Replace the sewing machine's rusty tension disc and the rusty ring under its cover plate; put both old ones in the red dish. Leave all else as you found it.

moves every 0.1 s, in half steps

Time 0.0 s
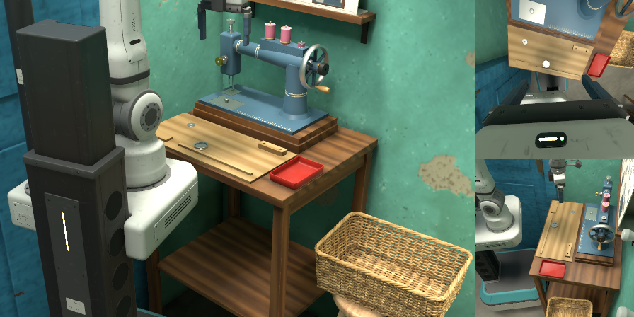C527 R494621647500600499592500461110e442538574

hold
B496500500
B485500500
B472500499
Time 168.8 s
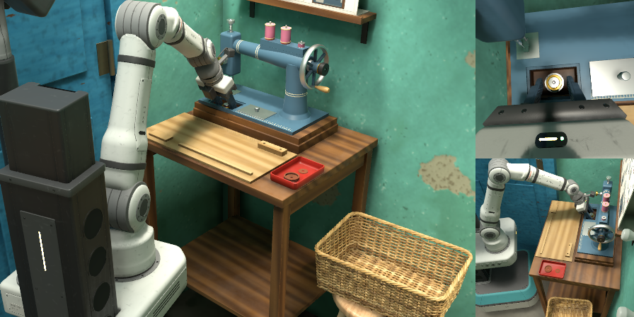C527 R496688695532587538577500436048e449595594

R500482500
R500466500
R501458497
R510454489
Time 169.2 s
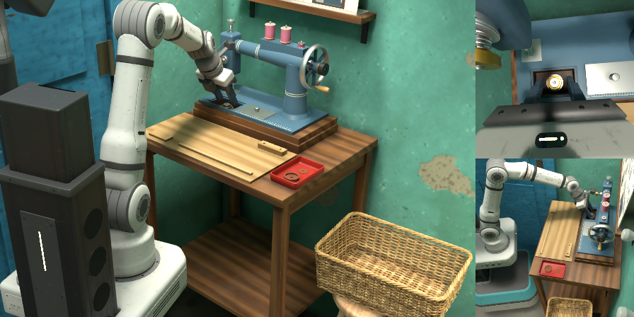C527 R496683695532587538577500436048e448594592

R522460479
R540470462
R552480449500500500478
R561490441
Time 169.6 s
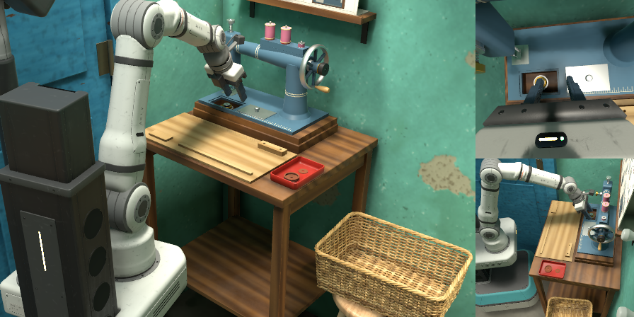C527 R503676689532587538577500436048e448592586

R561496443
R554498450
R543498460
R529498471
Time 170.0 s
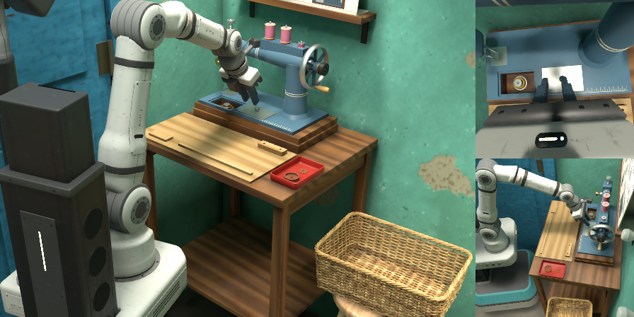C527 R514675678532587539577501436026e450591581

R518500483
R507500493
hold
hold
hold
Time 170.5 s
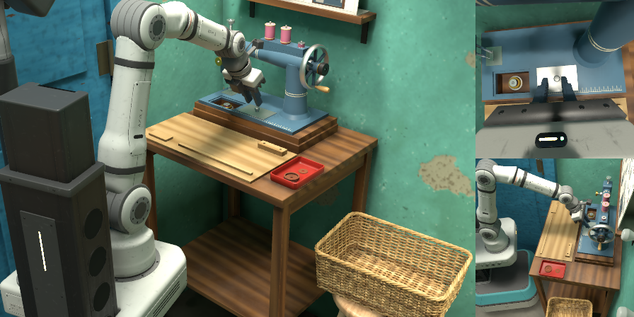C527 R516676676532587538577500436026e450591580

hold
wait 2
R507508503
R512518504
R512526504
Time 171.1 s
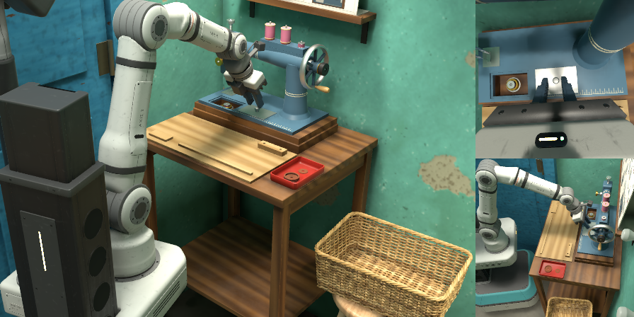C527 R518678677532587538577500436026e451591582

R507526500
R502520499
R502514499
hold
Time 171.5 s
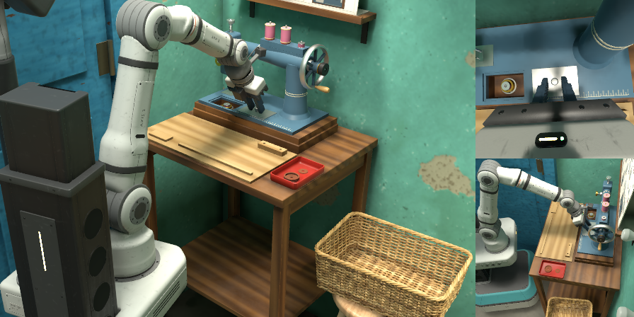C527 R518681677532587539577500436026e452592583

hold
R500502500500500500474
hold
hold
hold
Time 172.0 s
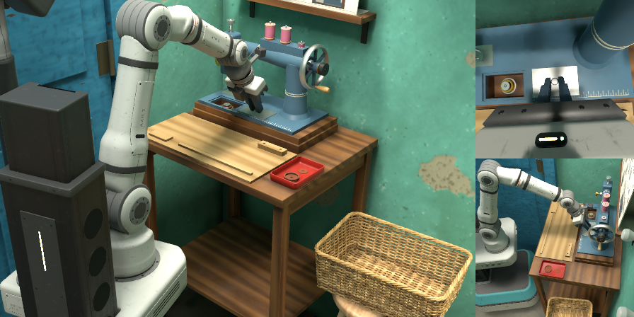C527 R518681677532587539577500436014e452592583

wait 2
R500494500
R498488501
R488482510
R474482522
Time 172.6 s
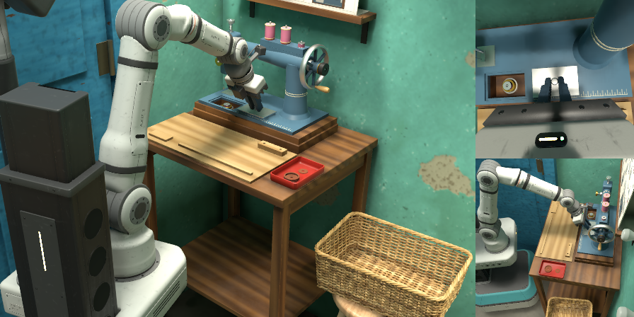C527 R517680677532587538577500436014e452592583

R454486540500502500500
R439492552501502502500
R427498560
R430500561504500502500
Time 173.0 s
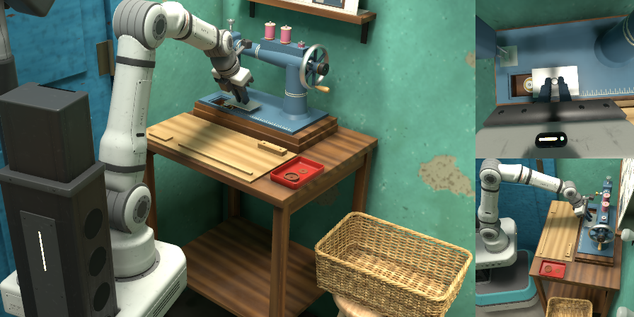C527 R506678687532587538576501435014e449593586

R440504551
R454506540
R470510524501500502500
R484510513
